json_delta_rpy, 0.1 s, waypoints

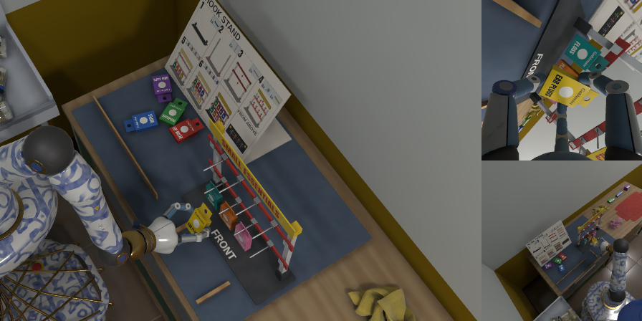R 482 -294 125, 87 0 -50, 50 8 86, 57, tips 0 -36 146, 33 19 146, -31 18 147. Base. Camera 151 -872 1674, 30 38 -87, 84 -54 5

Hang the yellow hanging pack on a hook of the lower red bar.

{"arm": {"position": {"x": 2.9, "y": -63.8, "z": -5.6}, "rotation": {"roll": 1.9, "pitch": -8.3, "yaw": -0.6}, "grip": 0.30, "thumb": {"thumb_x": 0.0, "thumb_y": 3.0, "thumb_z": -0.7}, "index": {"index_x": -5.7, "index_y": -2.4, "index_z": -1.3}, "middle": {"middle_x": 5.7, "middle_y": -1.6, "middle_z": -1.1}}, "base": {"forward": 0.5, "left": 0.0, "turn_left": 0.0}}
